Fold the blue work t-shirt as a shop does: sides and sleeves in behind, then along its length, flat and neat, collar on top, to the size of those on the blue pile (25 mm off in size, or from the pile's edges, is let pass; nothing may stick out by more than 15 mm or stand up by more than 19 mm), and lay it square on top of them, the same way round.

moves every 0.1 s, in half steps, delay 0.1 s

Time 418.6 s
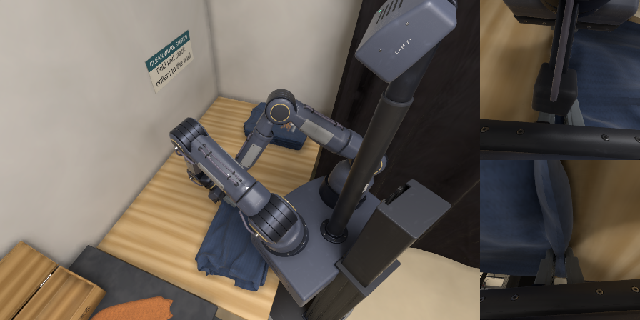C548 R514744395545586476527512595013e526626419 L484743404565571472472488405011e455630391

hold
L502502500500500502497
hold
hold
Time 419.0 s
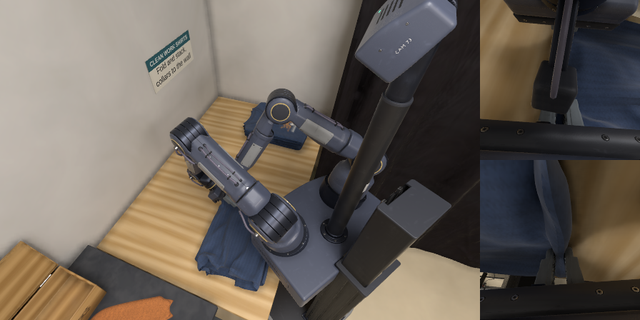C548 R514744395545586476527513595013e526625419 L484743404564571472472487405009e456629391

R502500500500500500494 L502500500502500500495
R502500500500500500494 L502500500502500500495
R502496500502500498500 L502496500
R502490500 L504492502502498500500
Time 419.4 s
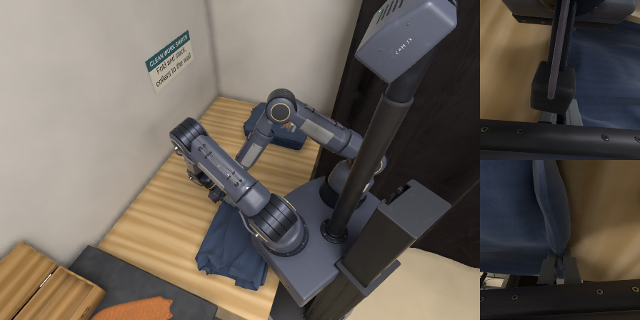C548 R514744395545586476527513595008e526625419 L484743404565571472472488405007e455629391

R502482502504500500500 L504484504506498500500
R504476504506500500500 L502476504506500498500
R504472504508498499500 L502472502506500498500
R504474504506498496500 L502474502506498498500
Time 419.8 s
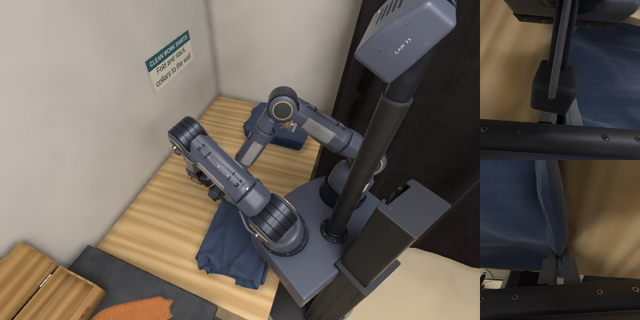C548 R514741396545586478528510596007e527623418 L484740405565572474472491404007e455627389

R502476504504500498500 L502478502
R502484502504500498500 L502484502502500498500
R504490500 L504490502
L502496500502500500500
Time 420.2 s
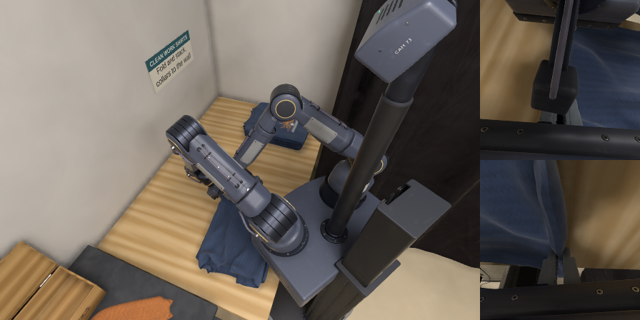C548 R514736397547586482527505596007e529619416 L484736405566571477473494404007e455623386

hold
R502500500
hold
hold
R504494502 L504494500
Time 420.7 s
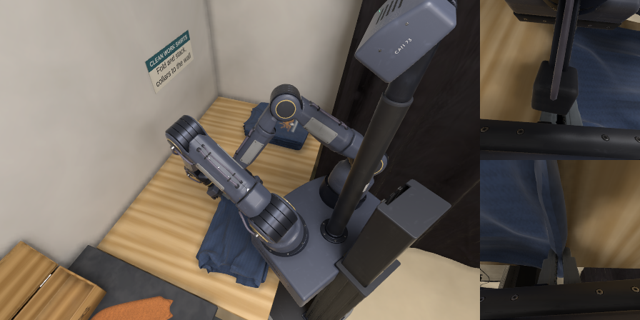C548 R514736397547586482527505596007e529619415 L483736405566572478473495404007e455623386

R504486504502498500500 L504488502502498500500
R504480506504498500500 L502482504504498500500
R504478506506498498500 L502478504506498498500
R503476508506496498500 L502474506506496498500
